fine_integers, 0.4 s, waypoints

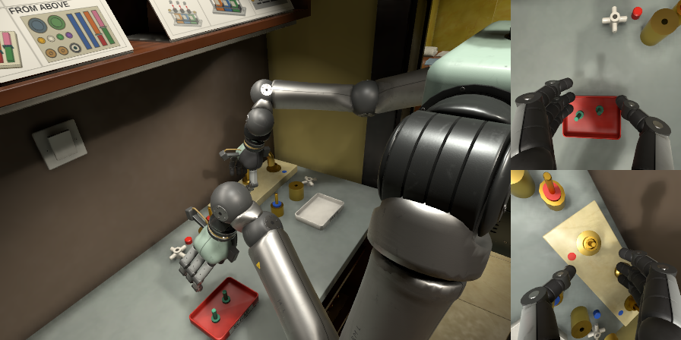R 669 -14 108, 38 4 -93, 85 -40 33, 61, tips 0 -40 145, 23 42 147, 0 39 147, -23 42 147. L 488 289 97, 39 11 -91, 1 -99 -11, 62, tips 0 40 145, 23 -42 147, 0 -40 147, -23 -43 147. Base. Camera 13 564 664, 62 -60 -51, -73 -68 -9
66880,-1365,10755,24411,16013,5071,6144,0,-4015,14483,2303,4216,14654,0,3899,14671,-2303,4188,14654,48767,28872,9713,-29681,173,-6098,6193,0,4000,14483,2303,-4246,14697,0,-3963,14684,-2303,-4283,14679,0,0,0

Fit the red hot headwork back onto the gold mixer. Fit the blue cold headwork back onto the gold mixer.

64472,-3501,11729,19294,21784,3027,6192,0,-4058,14485,2303,3916,14654,0,3878,14681,-2303,3888,14654,55043,24237,10314,-29198,5852,-3948,6194,0,4045,14485,2303,-3946,14696,0,-3887,14683,-2303,-3983,14679,3,3,-4
